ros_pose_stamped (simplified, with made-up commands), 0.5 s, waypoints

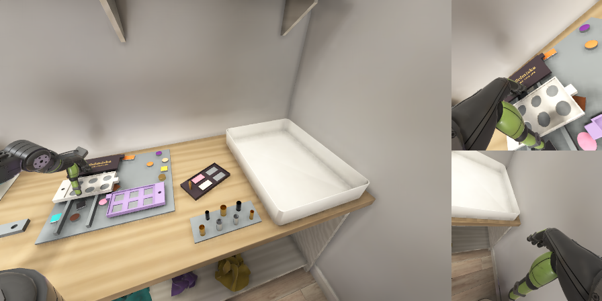R 377 -302 243, 0 0 -100, 100 0 0, 96, tips 15 -12 123, 21 106 124, 4 106 125, -13 107 122, -28 104 102. L 322 680 63, -1 0 -100, -77 -64 1, 96, tips 15 12 123, 21 -105 124, 4 -106 125, -12 -106 122, -28 -104 102. Base. Camera 99 35 546, 73 31 -61, 39 -92 0
right_pose: {position: {x: 0.3773, y: -0.3024, z: 0.2430}, orientation: {x: 0.707, y: 0.707, z: 0.001, w: 0.001}}
right_gripper: {position: 0.0960}
right_thumb: {thumb_x: 0.0149, thumb_y: -0.0120, thumb_z: 0.1231}
right_index: {index_x: 0.0211, index_y: 0.1057, index_z: 0.1242}
right_middle: {middle_x: 0.0040, middle_y: 0.1063, middle_z: 0.1253}
right_ring: {ring_x: -0.0125, ring_y: 0.1067, ring_z: 0.1216}
right_little: {little_x: -0.0281, little_y: 0.1044, little_z: 0.1022}
left_pose: {position: {x: 0.3222, y: 0.6799, z: 0.0626}, orientation: {x: 0.906, y: -0.423, z: -0.003, w: 0.002}}
left_gripper: {position: 0.0960}
left_thumb: {thumb_x: 0.0153, thumb_y: 0.0116, thumb_z: 0.1230}
left_index: {index_x: 0.0209, index_y: -0.1052, index_z: 0.1244}
left_middle: {middle_x: 0.0040, middle_y: -0.1059, middle_z: 0.1252}
left_ring: {ring_x: -0.0123, ring_y: -0.1065, ring_z: 0.1216}
left_little: {little_x: -0.0282, little_y: -0.1045, little_z: 0.1021}
base: {forward: 0.0000, left: 0.0000, turn_left: 0.000}

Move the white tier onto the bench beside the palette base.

right_pose: {position: {x: 0.3771, y: -0.3022, z: 0.2430}, orientation: {x: 0.707, y: 0.707, z: 0.001, w: 0.001}}
left_pose: {position: {x: 0.3210, y: 0.6796, z: 0.0403}, orientation: {x: 0.906, y: -0.422, z: -0.003, w: 0.002}}
left_thumb: {thumb_x: 0.0153, thumb_y: 0.0115, thumb_z: 0.1230}
left_index: {index_x: 0.0208, index_y: -0.1049, index_z: 0.1240}
left_middle: {middle_x: 0.0040, middle_y: -0.1064, middle_z: 0.1252}
left_ring: {ring_x: -0.0124, ring_y: -0.1069, ring_z: 0.1211}
base: {forward: -0.0001, left: 0.0000, turn_left: 0.000}
